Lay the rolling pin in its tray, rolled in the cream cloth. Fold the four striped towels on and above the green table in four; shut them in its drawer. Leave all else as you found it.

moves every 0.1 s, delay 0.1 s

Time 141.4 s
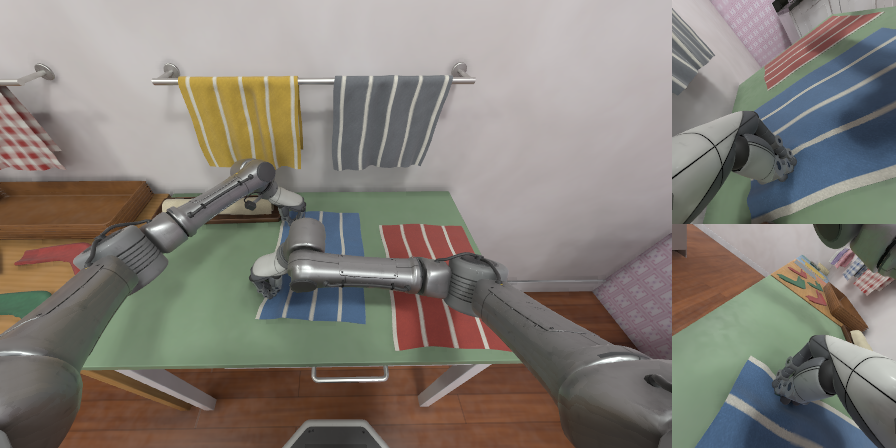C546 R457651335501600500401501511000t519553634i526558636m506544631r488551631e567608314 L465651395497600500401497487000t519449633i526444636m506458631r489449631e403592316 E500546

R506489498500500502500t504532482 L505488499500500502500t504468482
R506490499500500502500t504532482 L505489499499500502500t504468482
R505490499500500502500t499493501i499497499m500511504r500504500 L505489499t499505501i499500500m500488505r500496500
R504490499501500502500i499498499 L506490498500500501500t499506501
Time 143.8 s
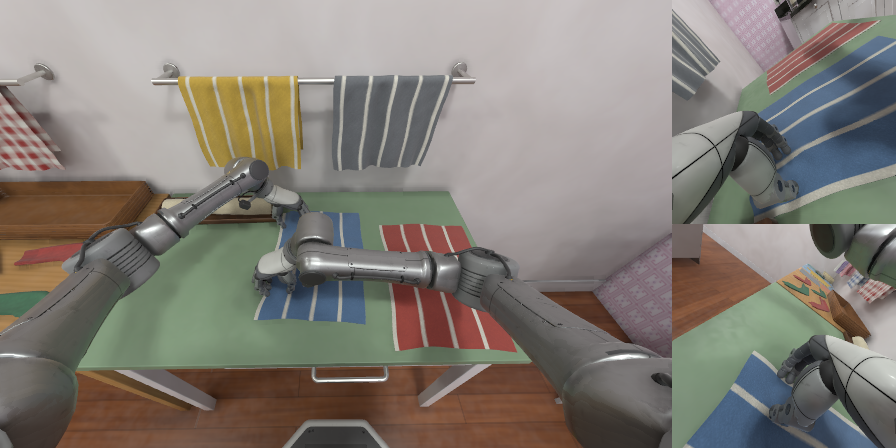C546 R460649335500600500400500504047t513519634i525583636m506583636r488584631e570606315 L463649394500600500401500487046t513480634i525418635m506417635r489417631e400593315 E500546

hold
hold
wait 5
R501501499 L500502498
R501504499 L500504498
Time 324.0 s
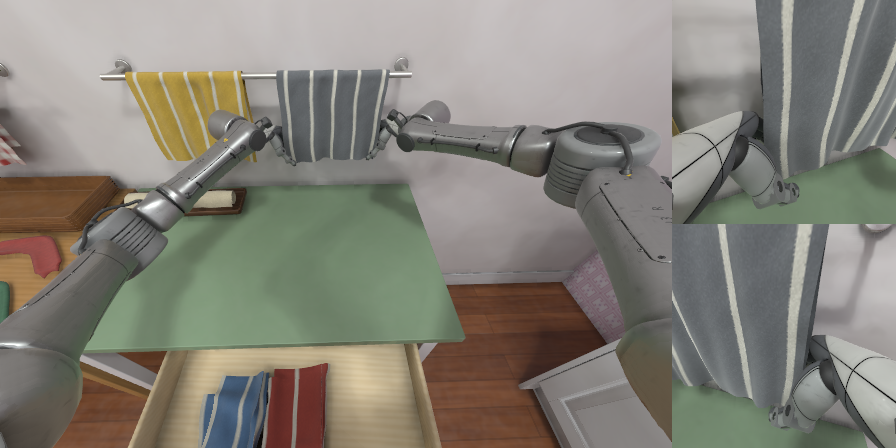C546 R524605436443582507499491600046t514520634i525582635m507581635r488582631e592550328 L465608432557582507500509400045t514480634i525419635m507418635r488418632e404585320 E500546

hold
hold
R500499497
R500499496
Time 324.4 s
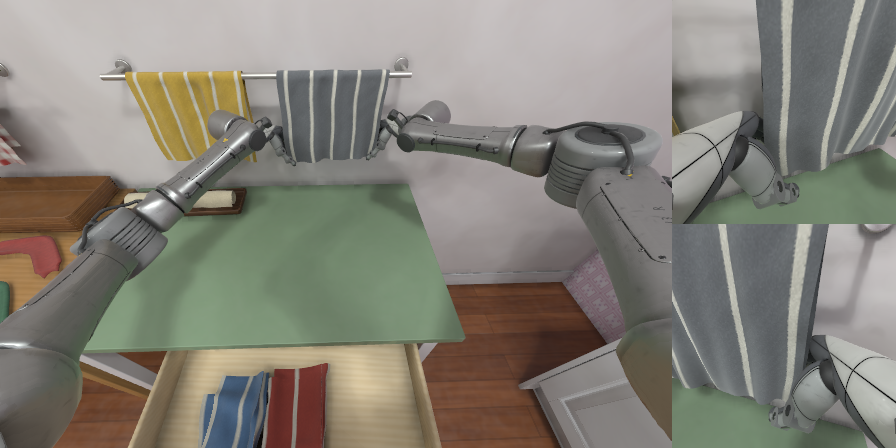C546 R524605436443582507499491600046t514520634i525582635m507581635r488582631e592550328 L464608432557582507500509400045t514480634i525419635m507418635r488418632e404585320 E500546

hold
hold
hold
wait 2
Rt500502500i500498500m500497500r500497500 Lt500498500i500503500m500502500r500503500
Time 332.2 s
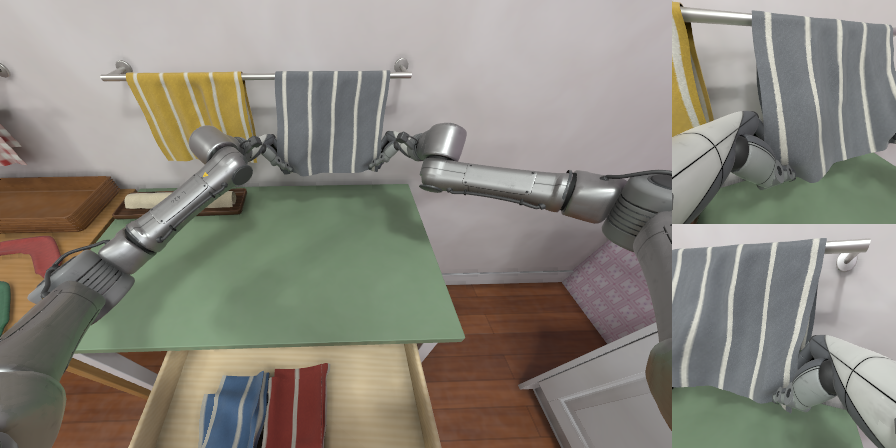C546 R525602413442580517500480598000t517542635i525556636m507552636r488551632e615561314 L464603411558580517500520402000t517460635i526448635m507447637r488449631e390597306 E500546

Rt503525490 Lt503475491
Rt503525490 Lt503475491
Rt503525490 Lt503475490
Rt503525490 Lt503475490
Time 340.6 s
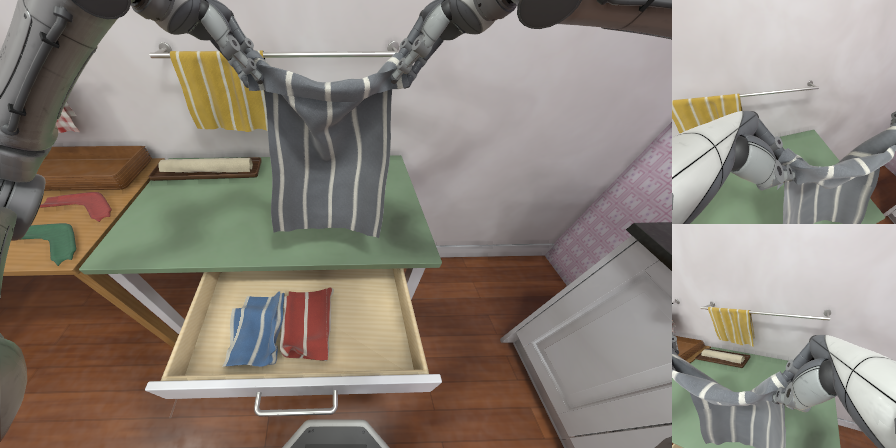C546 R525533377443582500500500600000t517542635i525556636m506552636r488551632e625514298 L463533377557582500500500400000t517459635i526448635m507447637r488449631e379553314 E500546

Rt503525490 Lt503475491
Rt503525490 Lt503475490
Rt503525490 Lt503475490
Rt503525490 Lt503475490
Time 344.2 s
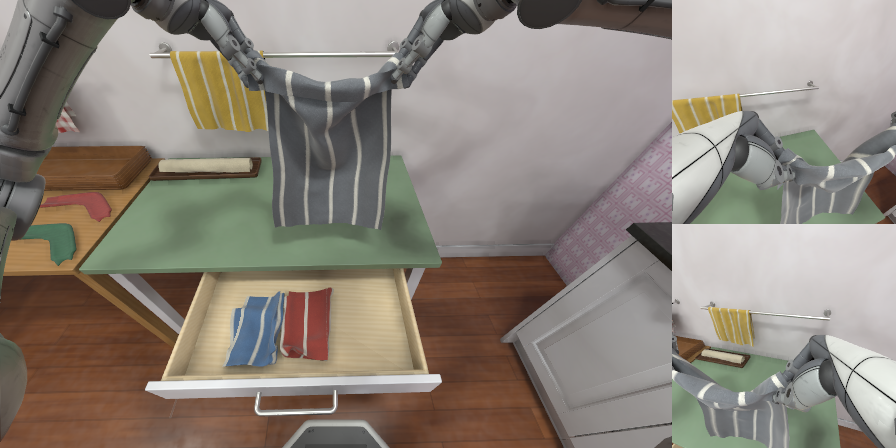C546 R525533377443582500500500600000t517542635i525556636m506552636r488551632e625514298 L463533377557582500500500400000t517459635i526448635m507447637r488449631e379553314 E500546

Rt503525490 Lt503475490
Rt503525490 Lt503475490
Rt503525490 Lt503475490
Rt503525490 Lt503475490
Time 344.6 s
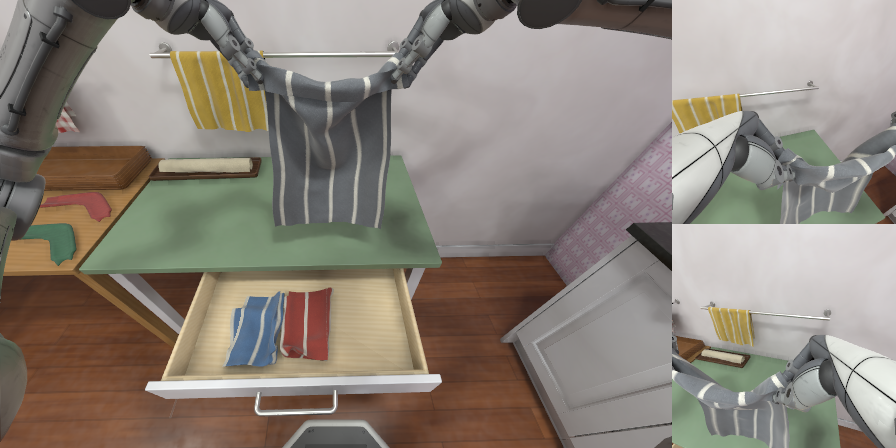C546 R525533377443582500500500600000t517542635i525556636m506552636r488551632e625514298 L463533377557582500500500400000t517459635i526448635m507447637r488449631e379553314 E500546

Rt503525490 Lt503475491
Rt503525490 Lt503475491
R501501495t503525490 L500501496t503475491
R503503490t503525490 L500503491t503475490
R506506484t503525490 L500507484t503475490
R507510479t503525490 L500510479t503475490
R508515478t503525490 L500515478t503475490
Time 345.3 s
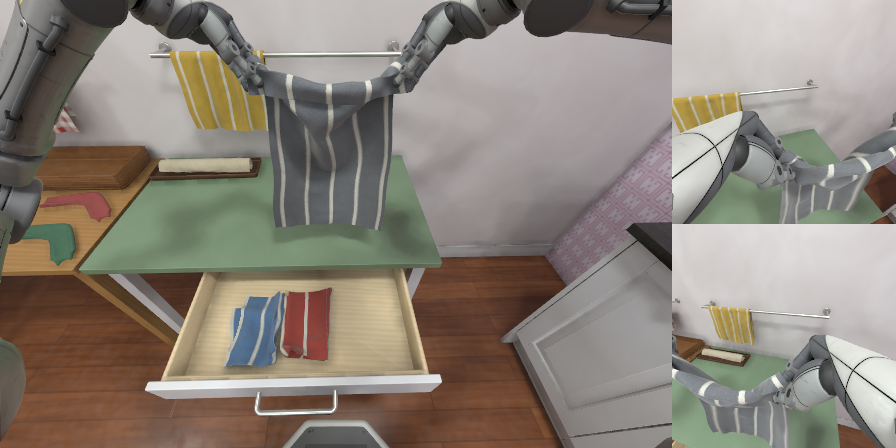C546 R527535372443582500500500600000t517542635i525556636m506552636r488551632e628515294 L463536373557582501500501400000t517459635i526448635m507447637r488449631e377556311 E500546

R508519479t503525490 L500519480t503475491
R506523484499500500500t503525490 L500523486t503475491
R504525491t503525490 L500525492499501500500t503475491
R501528498t503525490 L500528498t503475490
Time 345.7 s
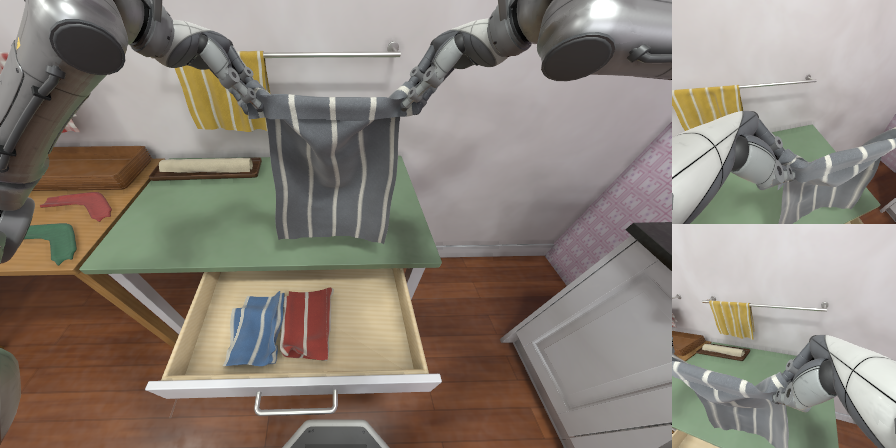C546 R530544366443582500500500600000t517542635i525556636m506552636r488551632e633519290 L463544366557582501500501400000t517459635i526448635m507447637r488449631e373562308 E500546

R501530503t503525490 L500530503t503475490
R500529508t503525490e499513508 L500529508t503475490
R500526513499501500500t503525490e496511511 L500525513499500500500t503475491
R500522518t503525490 L500522518t503475491
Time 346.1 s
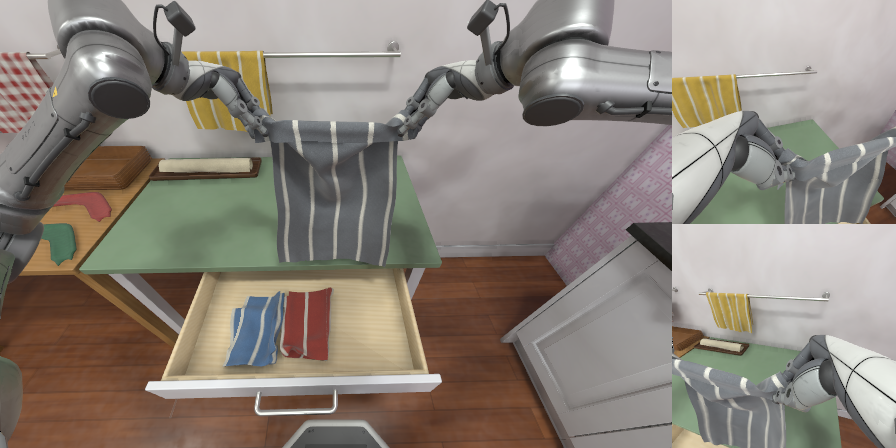C546 R530556368443582500500500600000t517542635i525556636m507552636r488551632e633524292 L463556368557582499499500400000t517459635i526448635m507447637r488449631e373570306 E500546

R500519523498500500500t503525490 L500519523498500500500t503475491
R500519526t503525490 L500519526t503475490
R500519526498500500500t503525490 L500519526498500500500t503475490
R500519524t503525490 L499519524t503475490
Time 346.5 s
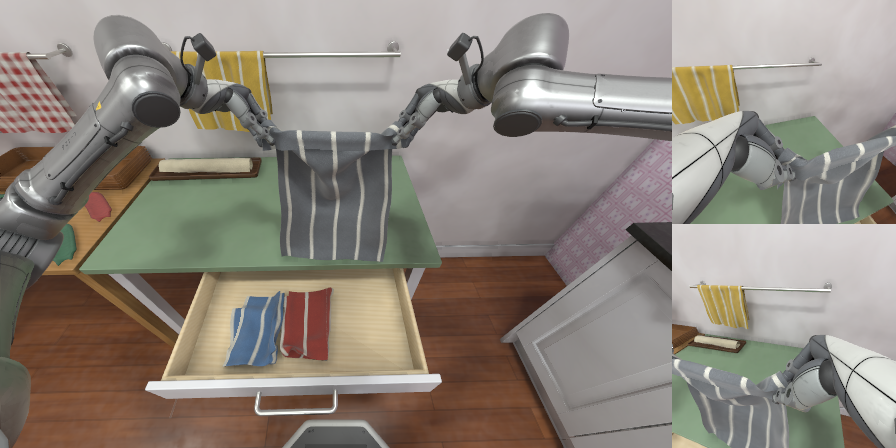C546 R530564377443582497500503600000t517542635i525556636m506552636r488551632e629528298 L464564378557582497499497400000t517459635i526448635m507447637r488449631e377574308 E500546

R500519522499501500500t503525490 L500519522499500500500t503475491
R500520522499501500500t503525490 L500520522499499500500t503475491
R500520522498500501500t503525490 L500521522499499500500t503475491
R500521522t503525490 L500521522499500500500t503475490
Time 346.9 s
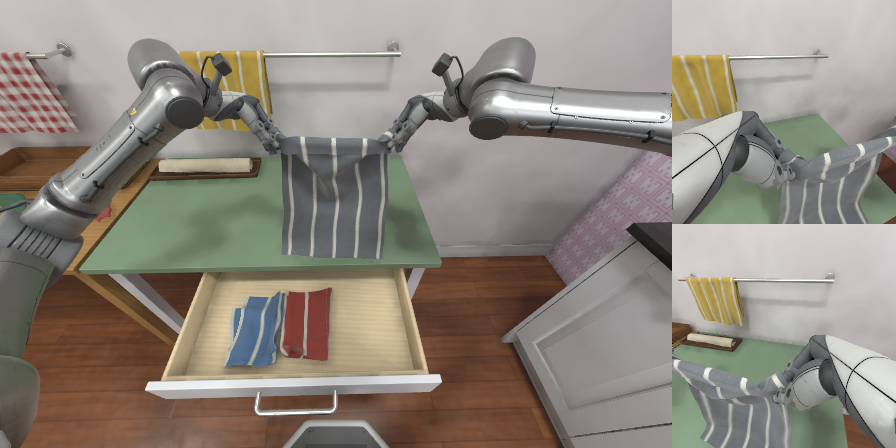C546 R530573387443582495501506600000t517542635i525556636m506552636r488551632e625533304 L464573388557582495499494400000t517459635i526448635m507447637r488449631e381577310 E500546

R501521522499500500500t503525490e487510515 L499521522498500500500t503475490
R500521521499501500500t503525490 L500520521t503475490
R500520521499501500500t503525490 L500520521499499500500t503475491
R500520521499500500500t503525490 L500521521499499500500t503475491
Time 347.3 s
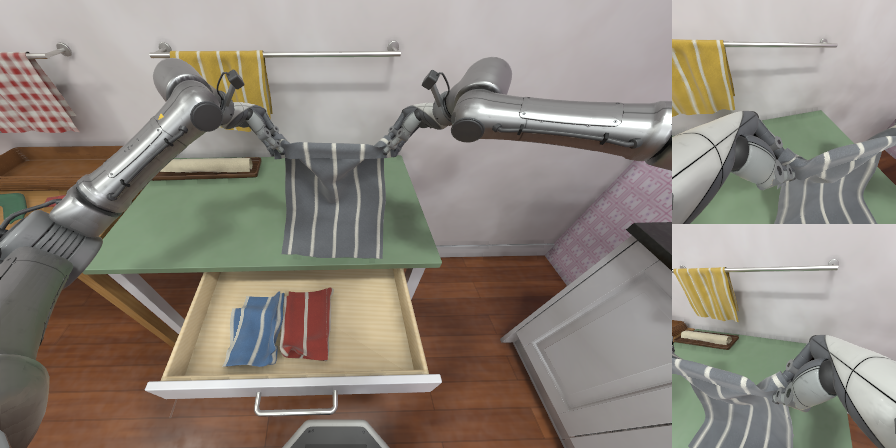C546 R530582396442581493500509600000t517542635i525556636m506552636r488551632e621537309 L464582397557582492499492400000t517459635i526448635m507447637r488449631e385580312 E500546

R500521521498500500500t503525490 L500521522498500500500t503475491
R500521522t503525490 L500520522t503475490
R500521522499501499500t503525490 L500520522499500500500t503475490
R500520521498501499500t503525490 L500521521498499501500t503475490
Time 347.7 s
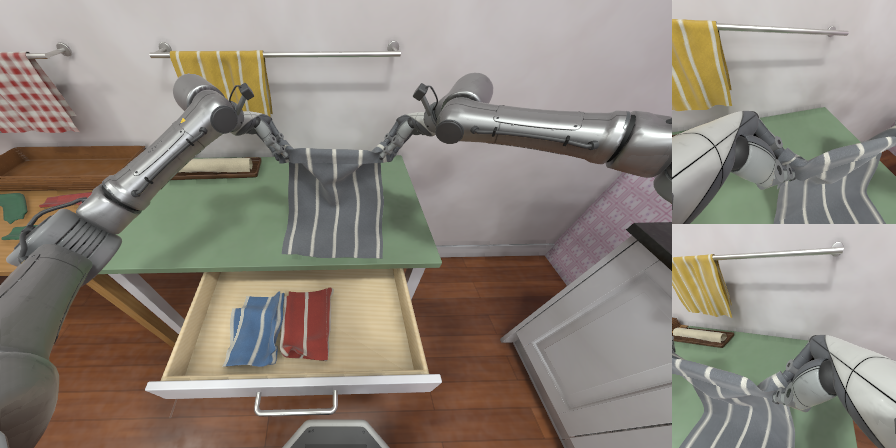C546 R530591406442581491500511599000t517542635i525556636m506552636r488551632e615543315 L464591407558581490498489401000t517459635i526448635m507446637r488449631e391581315 E500546

R500520521t503525490 L499520521498499501500t503475491
R500521521498500500500t503525490 L500520521498499500500t503475491
R501521521498500500500t503525490e476512516 L500520521t503475491
R500519520498500500500t503525490 L500520520498500500500t503475490
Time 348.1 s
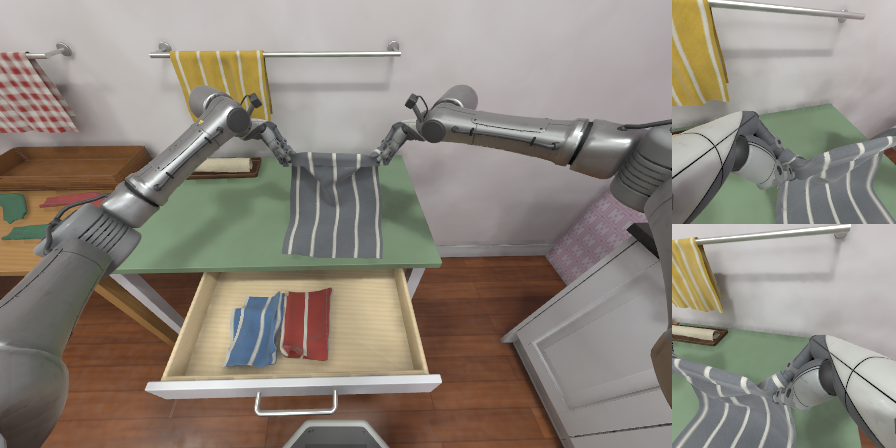C546 R530600415442581488500515599000t517542635i525556636m506552636r488551632e607548320 L464600416557581487499485401000t517459635i526448635m507446637r488449631e398581319 E500546

R500516518499501500500t503525490 L500517517t503475490m499509495
R500514513499501500500t503525490 L500513514499499500500t503475490
R500510509t503525490 L500510509t503475491
R500505505t503525490 L500504505t503475491
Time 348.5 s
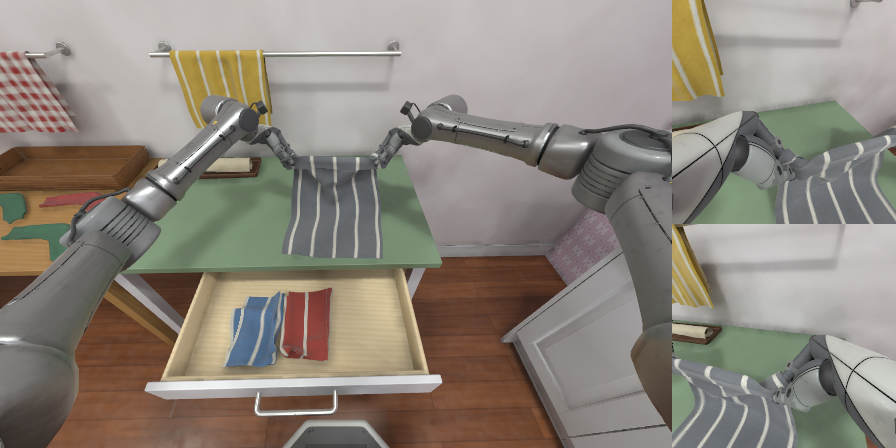C546 R530607422442580486500518598000t517542635i525556636m506552636r488551632e600551324 L464607423558580485499483402000t517459635i526448635m506447637r488449631e404580322 E500546

Rt503525490 L500500501t503475491
Rt503525490 Lt503475490
Rt503525490 L500499498t503475490
Rt503525490 Lt503475490
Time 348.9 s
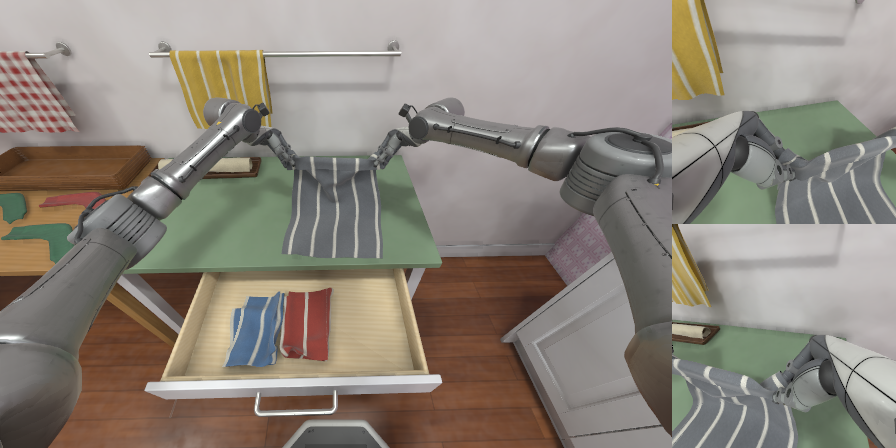C546 R530608423442580486501517598000t517542635i525556636m506552636r488551632e599552324 L464608424557581486500483401000t517459635i526448635m506447637r488449631e405580322 E500546

Rt503525490 Lt503475491
Rt503525490 Lt503475491
Rt503525490 Lt503475491
Rt503525490 Lt503475490
Rt503525490 Lt503475490
Rt503525490 Lt503475490
Rt503525490 Lt503475490
Rt503525490 Lt503475491
Rt503525490 Lt503475491
R500500496499500500500t503525490 L499501496499500500500t503475491
R499503493498500499500t503525490 L498503492498501500500t503475490
R499506488496500499500t503525490 L498507488496501500500t503475490
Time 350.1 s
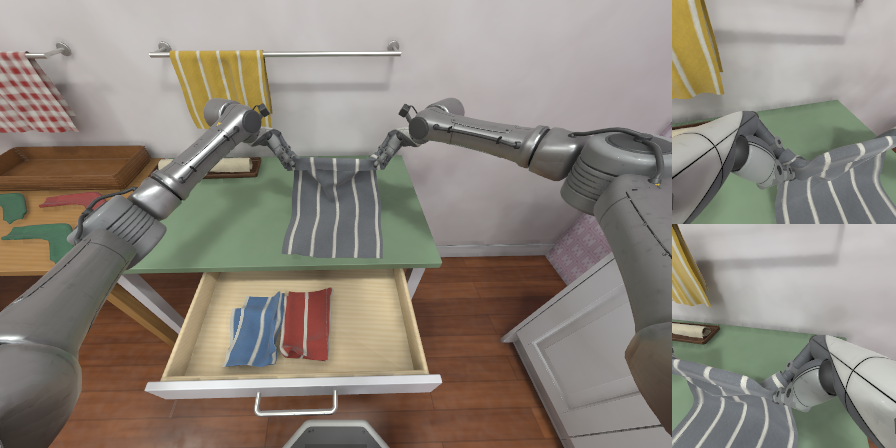C546 R530609422442580485501519598000t517542635i525556636m506552636r488551632e599552324 L464609423557580485499482402000t517459635i526448635m506447637r488449631e404581322 E500546

R498509484495500500500t503525490 L498509484495500500500t503475490
R499512480494500500500t503525490 L498513480493500501500t503475491
R499514478492500500500t503525490 L498515478492500501500t503475491
R499515476491500500500t503525490 L498515477491501500500t503475491
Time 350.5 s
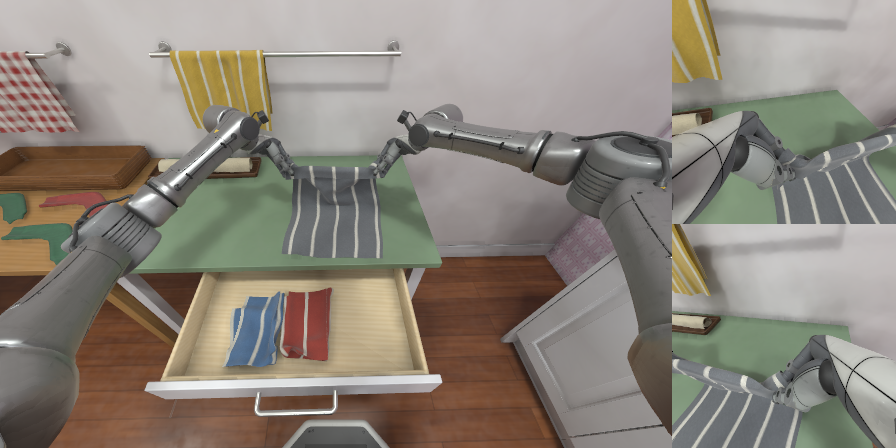C546 R530614415443579478501527596000t517542635i525556636m506552636r488551632e602553323 L463614416557579478500473404000t517459635i526448635m506447637r488449631e402584320 E500546

R500516476491500500500t503525490 L498516477491501500500t503475490
R500516476492500500500t503525490e502503499 L499516478491500500500t503476490
R500517476492499500500t503525490 L500516478491500500500t503476490
R500516476492499500500t503525490 L499516478492500500500t503476491
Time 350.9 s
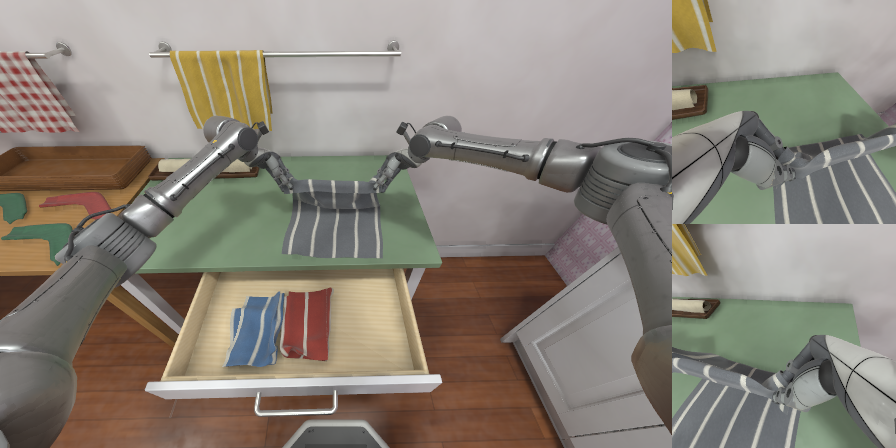C546 R530621406442576469501538593000t517542635i525556636m506552636r488551632e605554321 L463621407557576468499461408000t517459635i526448635m506447637r488449631e399587317 E500546

R500518476491500500500t503525490 L499517478492500500500t503475491
R500517477491500500500t503525490 L499518479492500500500t503475491
R499518477492500499500t503525490 L499517480492501500500t503475491
R499518477492500500500t503525490 L499518480492501500500t503476491
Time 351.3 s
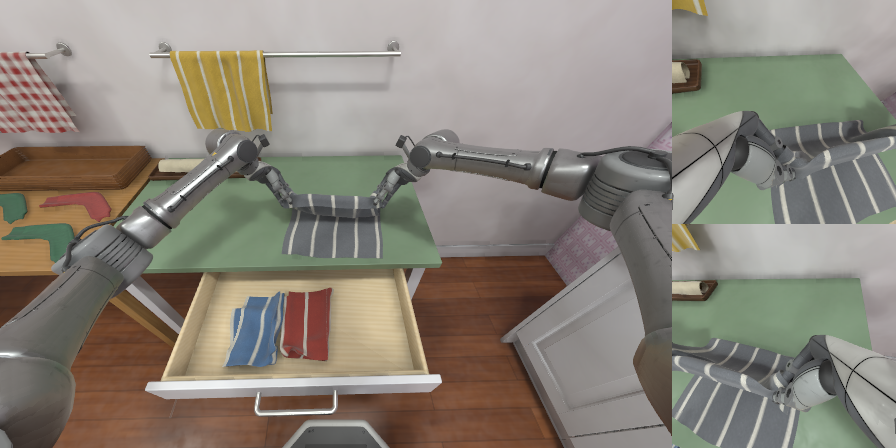C546 R529628396443572460501549587000t517542635i525556636m506552636r488551632e606557320 L462628398557572460499451413000t517459635i526448635m506447637r488449631e397591314 E500546

R499518477492500500500t503525490 L498518480491500500500t503476491
R500518478492499500500t503525490 L498518480492500500500t503476491e498505496
R500518478492499500500t503525490 L499518479492500500500t503476491
R499517477492500500500t503525490 L499517478493500500500t503476491
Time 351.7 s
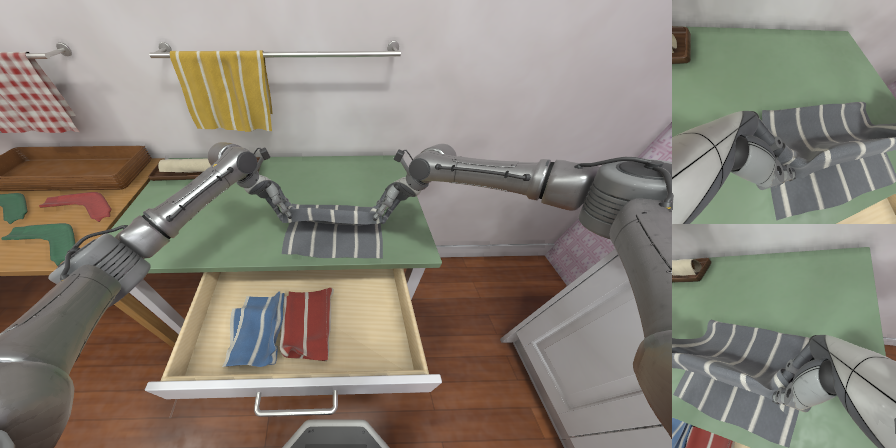C546 R529636387443566452500559581000t517542635i525556636m506552636r488551632e608560319 L462636390557567452499442419000t517459635i526448635m506447637r488449631e395594311 E500546

R499516476494500500500t503525490e500506500 L499517478493500500500t503476491
R500515477495500500500t503525490 L499516479494500500500t503476491
R500513480495500500500t503525490 L500513481495501500500t503476491
R500510485496500500500t503525490 L499510485496501500500t503476491
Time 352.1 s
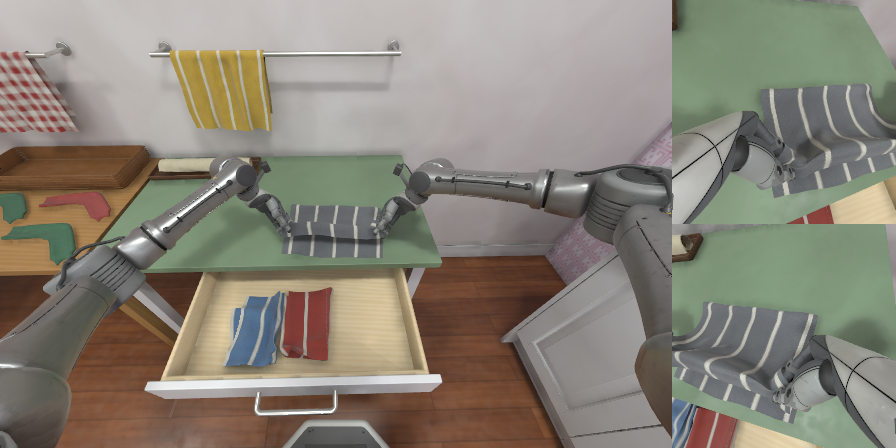C546 R529642378442562447501565576000t517542635i525556636m506552636r488551632e609562318 L462642381557562446499435424000t517459635i526448635m506447637r488449631e393598308 E500546

R500508489497500500500t503525490 L499506489497500500500t503476491
R500504493t503525490 L500503494t503476491
Rt503525490 Lt503476491
Rt503525490 L500499499t503476491
